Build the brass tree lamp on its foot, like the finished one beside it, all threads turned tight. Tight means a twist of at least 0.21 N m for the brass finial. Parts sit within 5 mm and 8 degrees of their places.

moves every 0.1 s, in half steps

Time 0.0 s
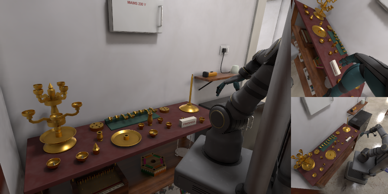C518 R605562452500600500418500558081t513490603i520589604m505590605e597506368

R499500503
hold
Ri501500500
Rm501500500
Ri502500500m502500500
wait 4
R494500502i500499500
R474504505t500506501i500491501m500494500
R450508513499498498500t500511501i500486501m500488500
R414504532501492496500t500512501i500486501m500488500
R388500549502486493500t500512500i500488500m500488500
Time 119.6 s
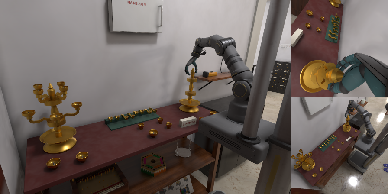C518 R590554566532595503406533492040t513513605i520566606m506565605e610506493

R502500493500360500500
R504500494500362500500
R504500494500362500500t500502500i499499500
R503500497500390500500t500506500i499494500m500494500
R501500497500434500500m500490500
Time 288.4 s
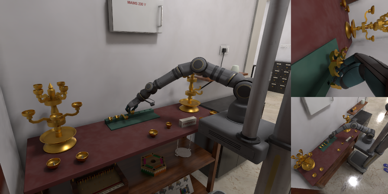C518 R477611512472585545416500446004t513530604i520546606m505547605e577532488

R504446499e505462483
R507412483497500497500
R512392462493502492500
R523392431487504481500
R533402406483508470500
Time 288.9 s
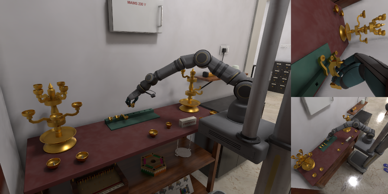C518 R479595506476587542415502447004t513530604i520546606m505547605e579519481

R545414391482512462500
R552420387487518458500
R563426389492526454500
R569432393503536453500
R570452408513546453500
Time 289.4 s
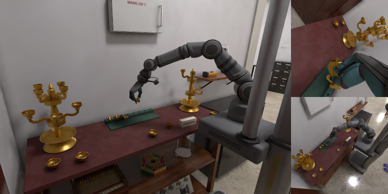C518 R491579483508593535412524458004t513530604i520546606m505547605e581506461

R563472425526554459500
R551506451537560472500
R533534472546562486500
R514562491552560503500
R495582504557554516500
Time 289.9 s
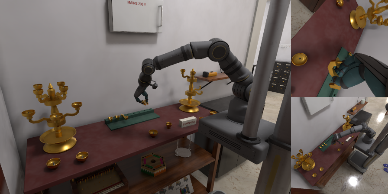C518 R501580472542579545411544505004t513530604i520546606m505547605e579507443

R479596512557546531500
R465602514555538542500
R457602511552530552500
R456602507547522556500t499507498e475636409
R465610504532512542500
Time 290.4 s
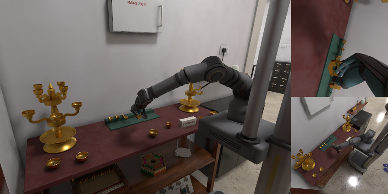C518 R494601475536570562410508543004t513530604i520546606m505547605e571528424

R477614502517504524500
R488600502
R497574503
R501542502
hold
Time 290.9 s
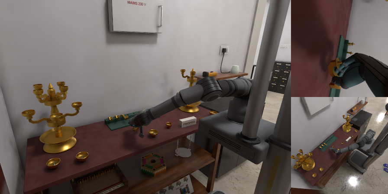C518 R491619475530568567411496545004t513530604i520546606m505547605e567546421

hold
R501500502
hold
hold
R500504500501500502500
R500510500503500503500
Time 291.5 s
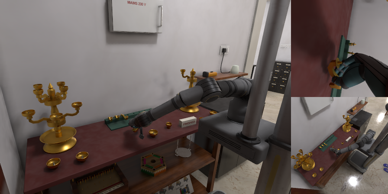C518 R491620475530568567411495545004t513530604i520546606m505547605e567546421

R500516500
R500516500503500503500
hold
R501504502
hold
hold
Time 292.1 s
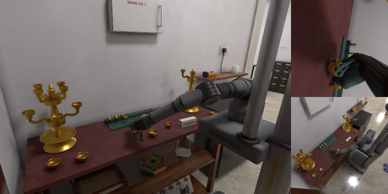C518 R491623475529567568411493545004t512530604i520546606m505547605e567550421

hold
R503500501
Rt501507498i499496498
R501502502
hold
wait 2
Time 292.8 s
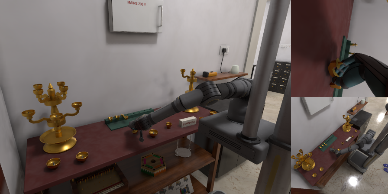C518 R491623475529567568411493545004t512530604i520546605m505547605e567550421

Rt501505499i499497499m500498499
Rt500502500i500499500m500499500
Rt500499500i500501500m500501500
Rt500499500i500501500m500501500
Rt500498500i500502500m500502500
Rt500498500i500503500m500503500
Rt500494500i500508500m500507500
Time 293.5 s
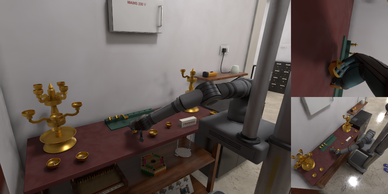C518 R491623475529567568411493545009t512527604i520548605m505549605e567550421

Ri500508500m500507500
Rt501496500m500506500
hold
R501496502
R501484502i500501500
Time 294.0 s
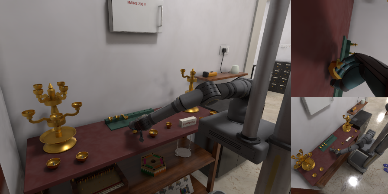C518 R491623475529567568411493545021t513522604i520556605m505556605e567550421

R503470501
R503462501
R501464502
R501476502
hold
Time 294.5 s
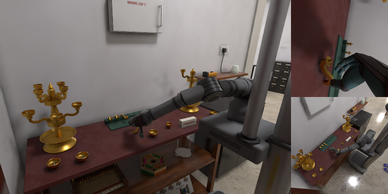C518 R491617475529568568411493545022t513522604i520557605m505557605e568545420

hold
hold
hold
R504494505499502496500
R505490507497502491500
R504494505496502489500
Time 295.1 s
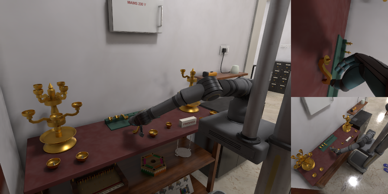C518 R491616476531567567411495545022t513522604i520557605m505557605e568544421

R501502502497500491500
R500508500
hold
hold
hold
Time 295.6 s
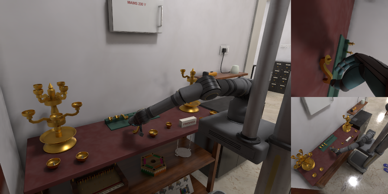C518 R491617475533567567411499545022t513522604i520557605m505557605e567544423

R500514500497500499500
R500530500
R502538499t500504499i500498499m500498499
R503534501t500501500i500498500m500499500
R503520501t500503500m500499500
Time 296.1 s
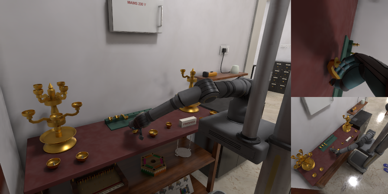C518 R491623475534567566411500545019t513524604i520555605m505555605e566548424

Rt501506499i500498500m500497500
Rt501509498i499496499m500496499
Rt499500500i500499500m500499500
Rt500502500i500498500m500499500
Rt499499502i501498501m500497501
Ri500496500
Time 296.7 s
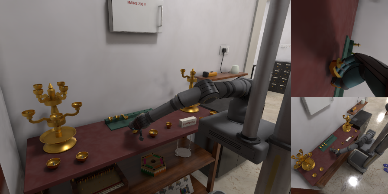C518 R491623475534567566411500545011t513529604i520552605m505552605e566549424

R501500502t500502501i500496500m500496500
Rt500505500i500495500m500495500
Rt500506500i500496500m500495500
Rt500501500i500499500m500499500
Rt500505498i499498499m500499499
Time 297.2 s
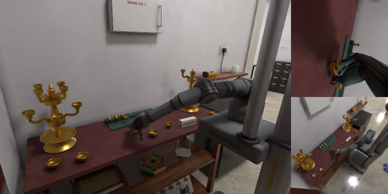C518 R491623475534567566411500545005t513530605i520548606m505548606e566549424

Rt501510496i499497498m500497497
R501496502t501512495i499496498m500496497
R501484502t501510496
R501468502t501510497i499494499m499495498
R501460502t501509497i499494498m499494498
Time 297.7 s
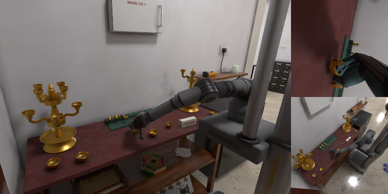C518 R491621475534567566411500545004t513532604i520549605m505549605e566547424

R501460502
R501472502
hold
hold
hold
hold
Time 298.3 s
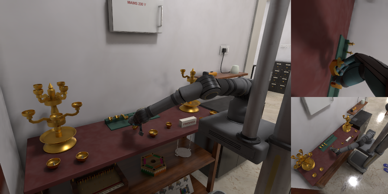C518 R491616475534567566411500545004t513532604i520548605m505548605e567544423

R516486516498504501500
R535474532496508501500
R562460561493516505500
R583456581490526508500
R597452597488538508500
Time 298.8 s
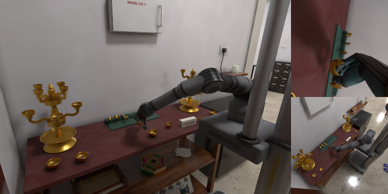C518 R499611483537570561415500552004t513532604i520548605m505548605e569535423

R604454604489546510500
R604454606489548510500
R604456606489548512500
R604456606488542515500
R605456607490534514500
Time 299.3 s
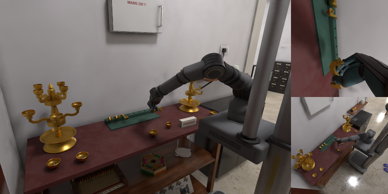C518 R522602504547578540436499577004t513532604i520548605m505548605e572521429

R605456607490522514500
R606456605490512514500
R606456605491502516500
R606456605491496516500
R606454603492494513500
